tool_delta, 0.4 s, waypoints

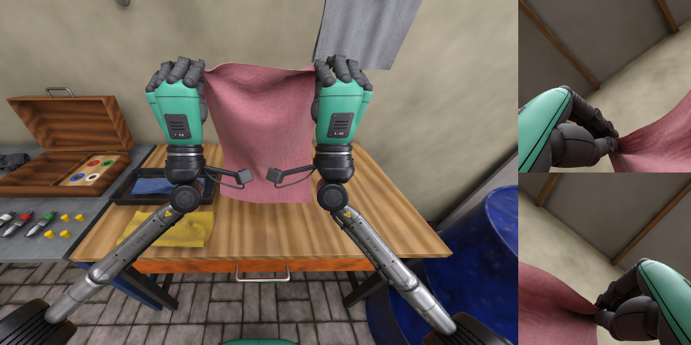R 111 64 355, -1 -37 93, -2 -93 -37, 0, tips 15 45 124, 22 53 126, 4 49 126, -13 47 121, -28 49 109. L -111 65 353, 1 -37 93, 0 93 37, 0, tips 17 -44 125, 23 -54 127, 7 -46 125, -13 -47 122, -28 -49 110. Base. Head 0 34. Camera 1311, 0 66 75, 100 0 0

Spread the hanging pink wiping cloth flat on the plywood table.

R500498502500500500500t505531483i498479490m501489494r500500500l500500500 L500502502500500500500t503466482i496521490m498509495r500500500l500500500 B501500500
